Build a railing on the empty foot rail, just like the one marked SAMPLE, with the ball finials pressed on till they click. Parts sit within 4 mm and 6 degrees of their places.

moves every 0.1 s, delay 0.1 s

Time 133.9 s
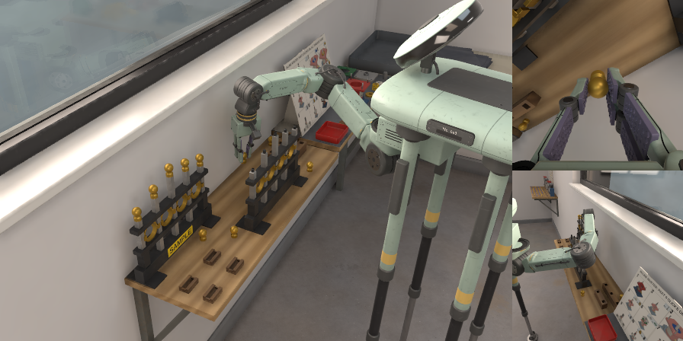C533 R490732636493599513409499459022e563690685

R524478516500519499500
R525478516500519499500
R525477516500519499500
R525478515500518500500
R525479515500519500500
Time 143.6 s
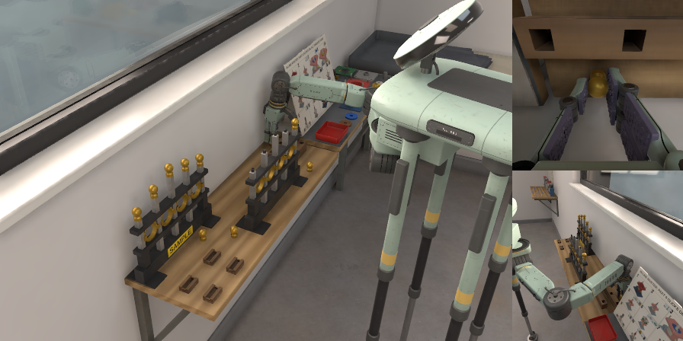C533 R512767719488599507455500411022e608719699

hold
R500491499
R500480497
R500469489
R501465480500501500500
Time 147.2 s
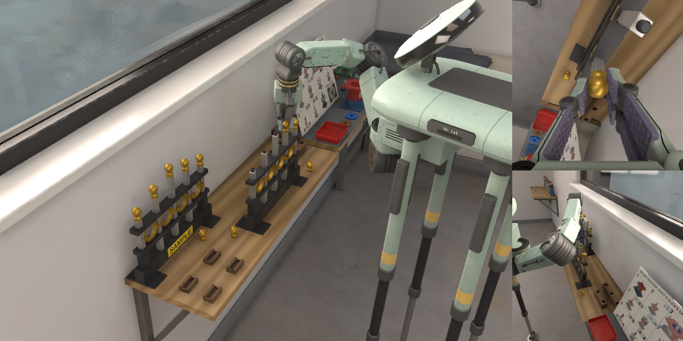C533 R522708640499599514400499495022e592672685

R499499501
R499496501
R500493500
hold
R500497500
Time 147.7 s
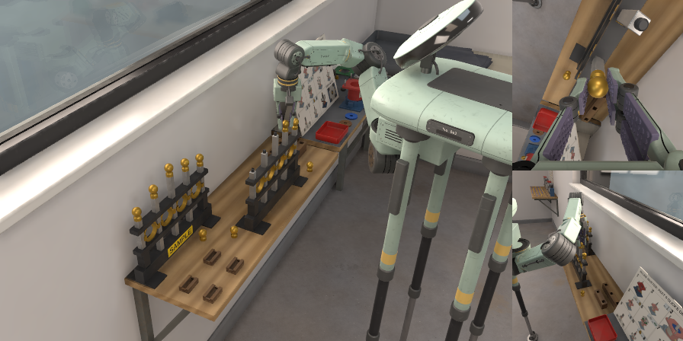C533 R522706640499599514400500495022e592671684

hold
hold
hold
R500505500
R500509500
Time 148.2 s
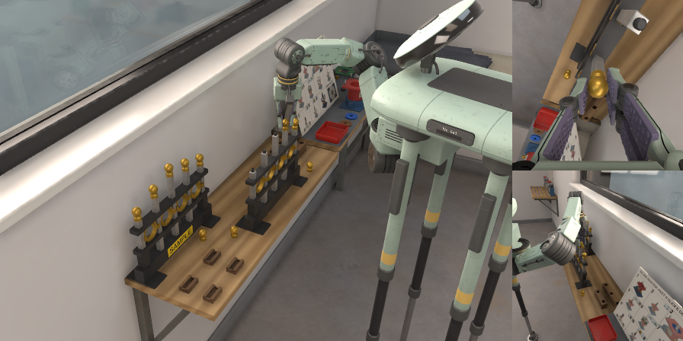C533 R522707640499599514400500495022e592672684

R500507500
R500502500500500500518
hold
hold
hold
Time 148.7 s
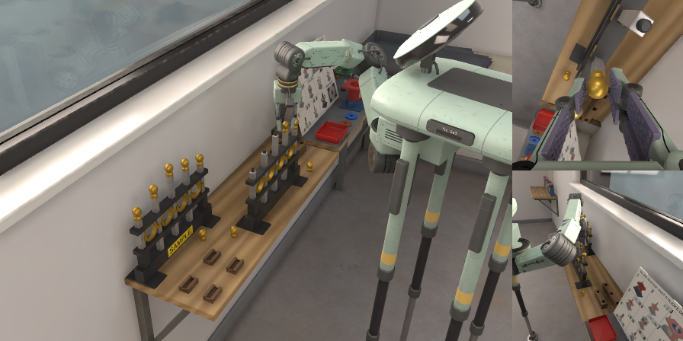C533 R522709640499599514400500495037e592672685

hold
hold
R500499500
R500492500
R500485502
R500483506
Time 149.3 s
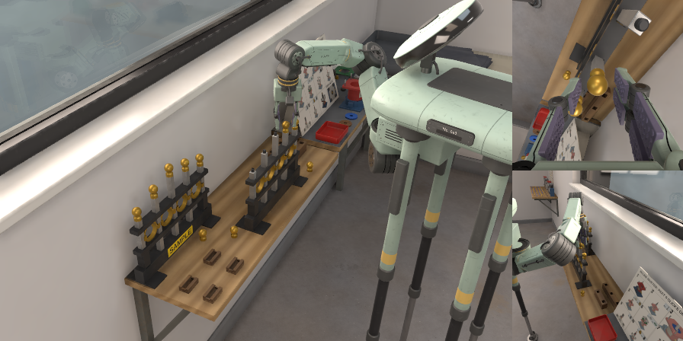C533 R522705641499599514400500495040e592671684

R500485511
R500488520
R502493529499500500500
R508503539498500500500
R514513546497500500505
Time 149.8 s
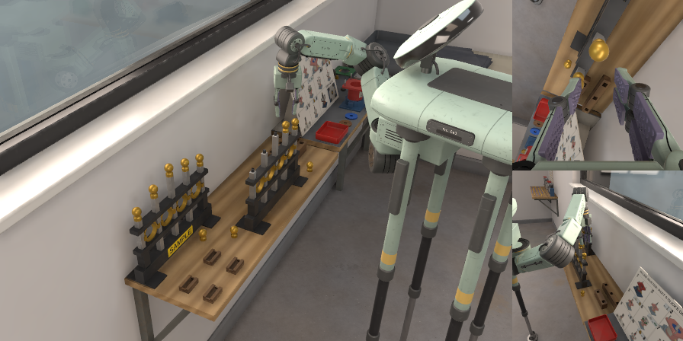C533 R523701653499599512400500495040e597675687

R519524545497500500500e534527514
R522533539497500499500e542518506
R524541532497500499500e545517503
R525545525498499500500e545514499
R525548516498499500500e541518499
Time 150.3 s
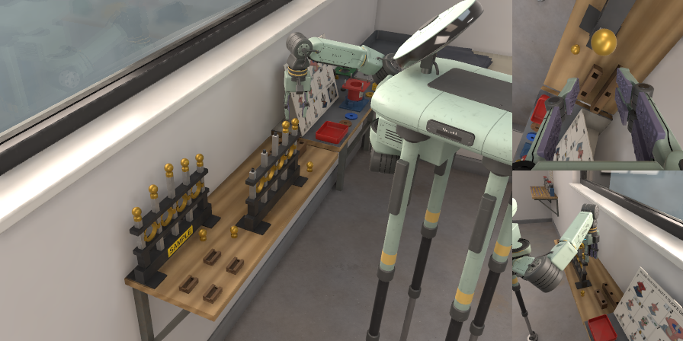C533 R534719673500600506400500495045e617686691

R525549508497500500500e535526501
R522552502497500500500e530529501
R518552499497500500500e528515495
R515552496497500500500e523511494
R512549494497500500500
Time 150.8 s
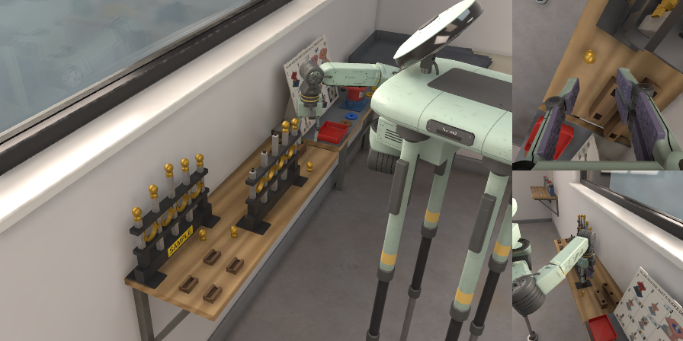C533 R545746674500600501400500494045e633696690

R507537495
R504525496
R502511498
hold
R500500500
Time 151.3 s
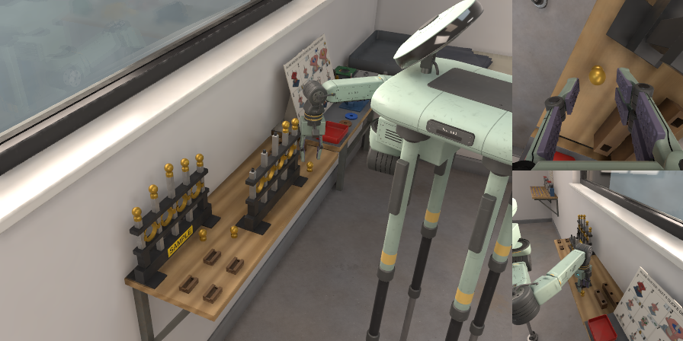C533 R547758672500600500400500494045e636702690

hold
R500501500
R501507501500500499500
R501514501
R500518500
R500517500
R500514500
